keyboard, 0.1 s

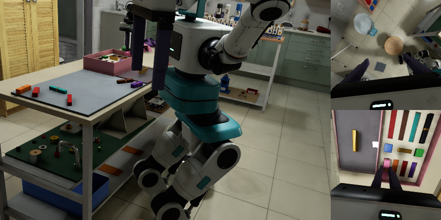R -177 401 1831, 0 100 0, -92 0 40, 21. L -22 184 638, 0 100 0, -38 0 92, 128. Base. Camera 508, 4 38 92, 99 -10 0

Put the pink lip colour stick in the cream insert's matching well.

R> f5 w1 x4
